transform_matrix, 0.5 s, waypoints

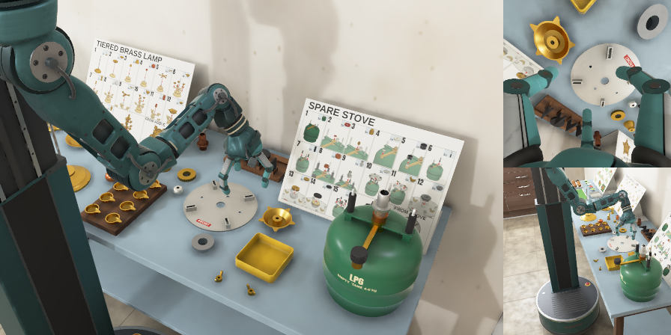R 202 428 122, 0 0 -100, -97 -26 0, 100, tips 0 -58 153, 50 29 153, -50 29 153. Base. Camera 717 -436 928, -39 69 -61, 87 49 0
matrix: 0.261 -0.965 0.002 0.202 -0.965 -0.261 -0.004 0.428 0.004 -0.001 -1.000 0.122; gripper: 0.100; thumb: 0.000 -0.058 0.153; index: 0.050 0.029 0.153; middle: -0.050 0.029 0.153
base: 0.000 0.000 0.000

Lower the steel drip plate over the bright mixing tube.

matrix: 0.261 -0.965 0.003 0.118 -0.965 -0.261 -0.004 0.445 0.005 -0.002 -1.000 0.066; index: 0.051 0.029 0.153; middle: -0.051 0.029 0.153
